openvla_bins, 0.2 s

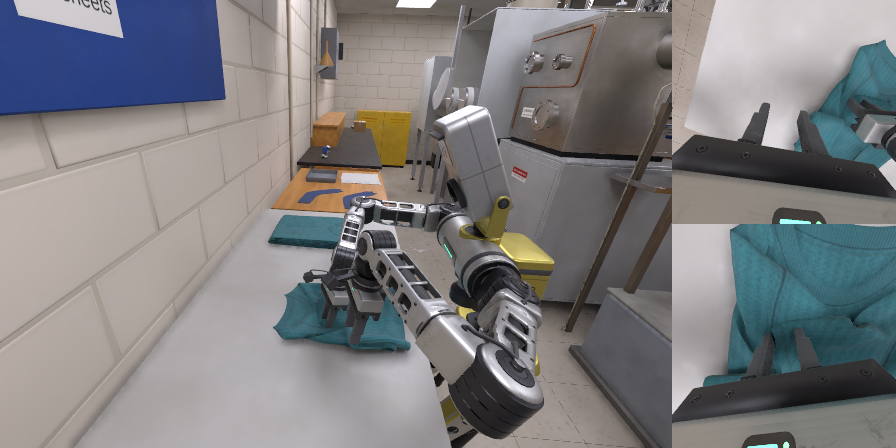R -26 284 905, -23 91 34, -31 -40 87, 30. L 36 231 666, -20 90 37, -17 -41 90, 40. Base. Camera 1501, 4 -91 -41

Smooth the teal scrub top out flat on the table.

127 127 129 128 128 128 62 128 128 128 128 128 128 92 128 128 128
